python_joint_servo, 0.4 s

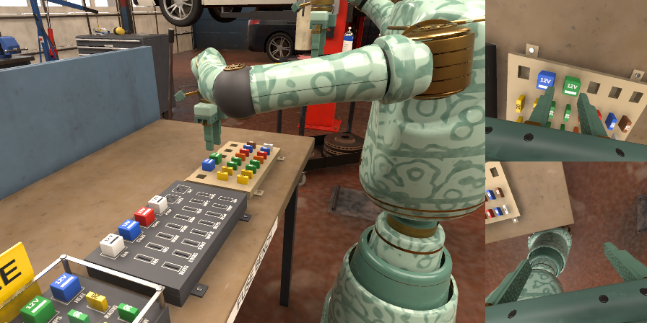R joints 142 61 -101 132 -98 119 -150, 331 -242 300, 0 0 -100, 0 -100 0, 110. L joints 89 21 -84 81 116 -112 95, 548 96 89, -1 1 -100, 0 -100 -1, 36. Torso joints 289. Base. Camera 172 838 427, 33 -84 -43, -93 -36 -1
right.servo_j([2.471, 1.068, -1.765, 2.301, -1.707, 2.071, -2.612])
right.gripper.move(0.110)
left.servo_j([1.553, 0.369, -1.459, 1.407, 2.033, -1.947, 1.662])
left.gripper.move(0.036)
torso.move(0.289)
base.move(0.000, 0.000, 0.000)

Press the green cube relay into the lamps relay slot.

right.servo_j([2.470, 1.068, -1.764, 2.301, -1.706, 2.070, -2.613])
left.servo_j([1.517, 0.343, -1.462, 1.384, 1.978, -1.908, 1.645])
